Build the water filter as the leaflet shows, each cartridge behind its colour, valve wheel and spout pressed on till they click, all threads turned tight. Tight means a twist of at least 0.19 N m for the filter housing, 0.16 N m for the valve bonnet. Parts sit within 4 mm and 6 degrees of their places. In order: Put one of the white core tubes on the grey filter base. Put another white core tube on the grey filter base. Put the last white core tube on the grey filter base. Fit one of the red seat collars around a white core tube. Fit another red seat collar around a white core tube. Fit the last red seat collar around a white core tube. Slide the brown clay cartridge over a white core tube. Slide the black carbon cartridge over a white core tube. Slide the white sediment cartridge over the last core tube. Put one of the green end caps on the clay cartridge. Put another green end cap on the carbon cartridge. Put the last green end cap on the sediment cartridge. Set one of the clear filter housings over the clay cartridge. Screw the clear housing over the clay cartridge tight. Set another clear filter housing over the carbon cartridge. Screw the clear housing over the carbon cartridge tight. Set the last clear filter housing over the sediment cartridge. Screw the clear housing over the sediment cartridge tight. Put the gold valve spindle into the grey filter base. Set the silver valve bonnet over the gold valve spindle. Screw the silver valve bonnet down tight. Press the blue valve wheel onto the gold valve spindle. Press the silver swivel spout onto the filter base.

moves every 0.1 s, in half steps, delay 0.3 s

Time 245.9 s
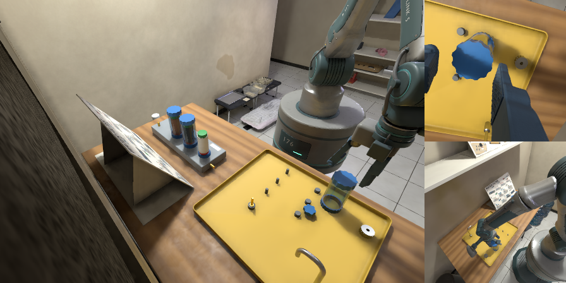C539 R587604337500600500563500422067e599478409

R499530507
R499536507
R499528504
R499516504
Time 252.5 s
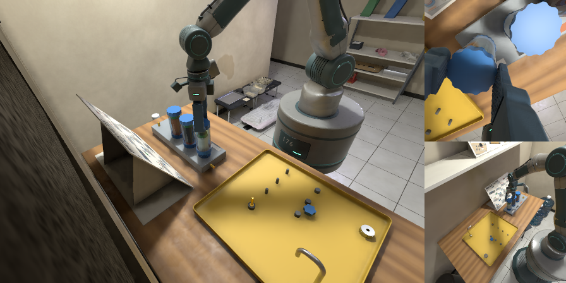C539 R485600402501600500510500599055e559483430

hold
R506498499500524502500
R514496497498552502500
R519496493498584502500
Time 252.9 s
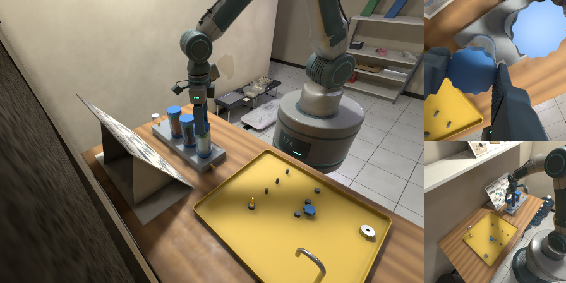C539 R485601402501600500510500599055e559483430

R523496487498604501500
R523496483498616501500
R519496478498618501500
R514496475497616500500
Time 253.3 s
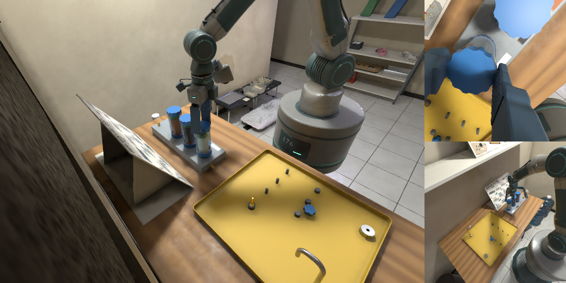C539 R488602401500600501560500580055e561482430

R508496473497616501500
R502496471498618501500
R496496472496618502500
R490496475496616503500
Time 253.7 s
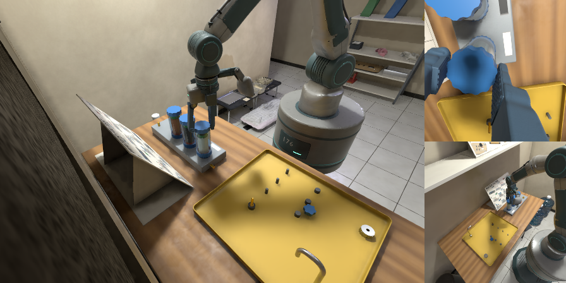C539 R491602396501600501600499507055e562482428

R487496477497616503500
R481496481499616503500
R477496486500616503500
R475496491501616503500
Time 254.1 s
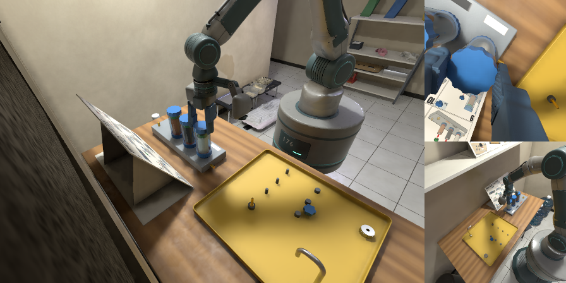C539 R489602390502600500571499430055e560484425

R474496496500616504500
R475496502501616504500
R474496507502616502500
R479496514502618501500
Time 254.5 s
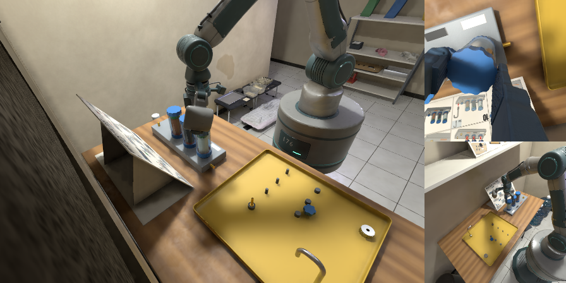C539 R484602388502600499494499400055e556486424

R481496519503618501500
R487496522503616500500
R490496525503616500500
R496496527503616499500
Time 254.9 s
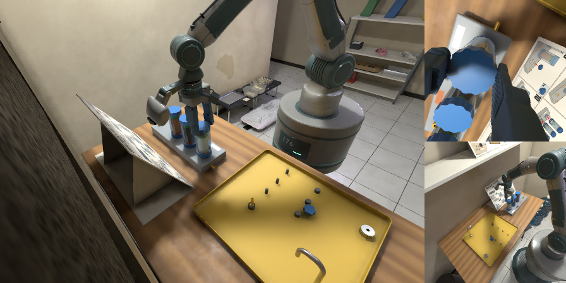C539 R479602391500600498421499439055e553487425

R502496527502618499500
R509496526502618498500
R515496524502614498500
R514496518501594497500
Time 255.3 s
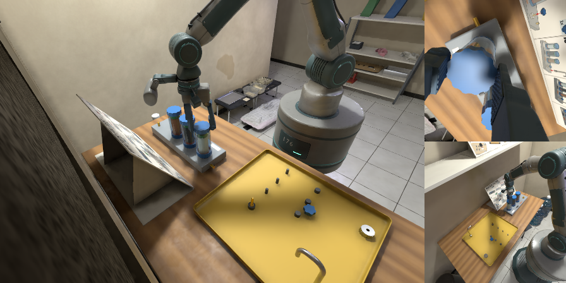C539 R477602396499600498402500519055e553487427

R512494511501570497500
R510494504500538497500
R504494501500514497500
hold
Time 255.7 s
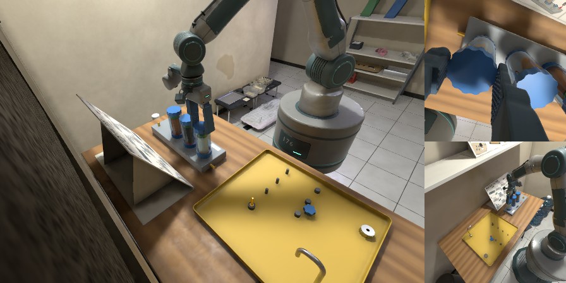C539 R480602400499600499436500577055e555485429

hold
R503496500499500502500
hold
hold
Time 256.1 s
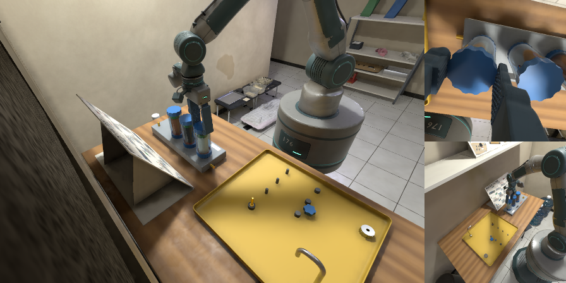C539 R480602401500600500441500581055e555485429

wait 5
R503498500500500500510
R503496500500500500508
R502496501498500499500
hold
R501498498500494500500
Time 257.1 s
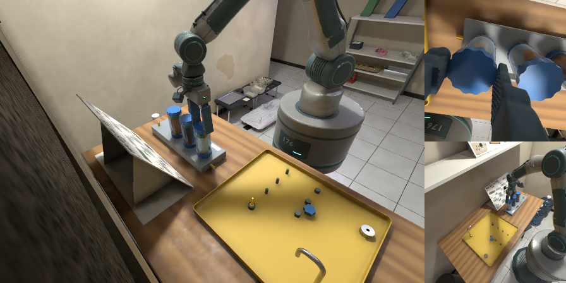C539 R480602401499600500441500581058e555485429

R497498498500472500500
R490498493500444500500
R486498485500414500500
R487498474500392500500
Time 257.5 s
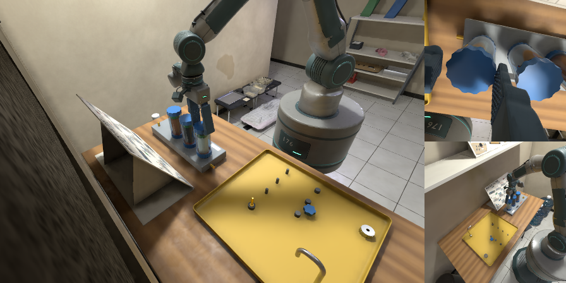C539 R480602400500600499438500578063e555486429

R494498468500380500500
R501496468500378500500
R508496469500380500500
R513496471498380502500
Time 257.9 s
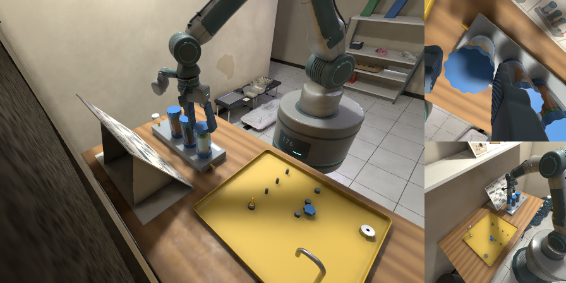C539 R476602397501600500403501524063e552488426

R521498473497380501500
R527498479498380499500
R529496483500380500500
R532498490500380500500
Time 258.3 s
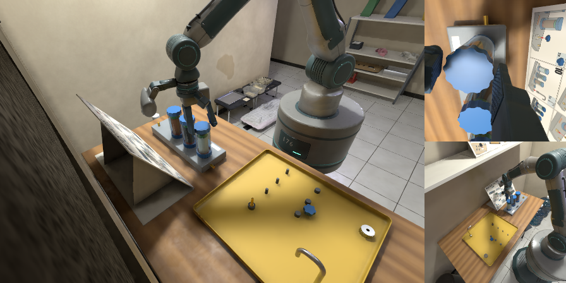C539 R478602390500600500420500441063e553488424

R533498497499380498500
R533498505500380498500
R531498512498380500500
R531496517500380500500
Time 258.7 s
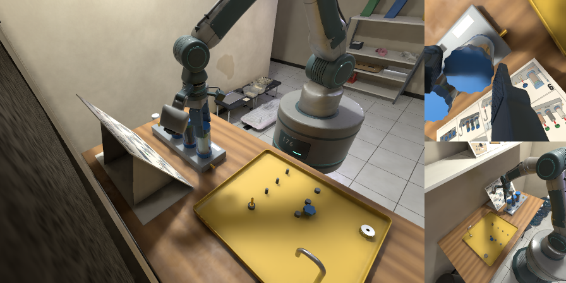C539 R484602387500600500494500400063e557486423

R526496523501380498500
R520498525501380498500
R513498530500380500500
R506498532500380500500
